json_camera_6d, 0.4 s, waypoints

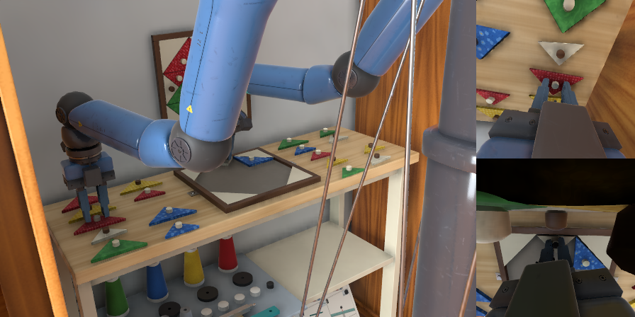R -39 -8 1270, -8 86 50, 72 -29 63, 13. L -302 114 1012, 5 93 37, -87 23 -44, 28. Base. Camera 490, -6 -93 -37
{"right": {"position": [-0.039, -0.008, 1.270], "rotation": [-0.686, -0.414, 0.598, 0.723, -0.293, 0.626], "gripper": 0.013}, "left": {"position": [-0.302, 0.114, 1.012], "rotation": [0.493, 0.294, -0.819, -0.868, 0.225, -0.442], "gripper": 0.028}, "base": [0.000, 0.000, 0.000]}

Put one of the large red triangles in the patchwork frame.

{"right": {"position": [-0.039, -0.007, 1.273], "rotation": [-0.681, -0.417, 0.602, 0.728, -0.290, 0.621], "gripper": 0.028}, "left": {"position": [-0.302, 0.118, 1.014], "rotation": [0.492, 0.294, -0.819, -0.869, 0.224, -0.442], "gripper": 0.000}, "base": [0.000, 0.000, 0.000]}
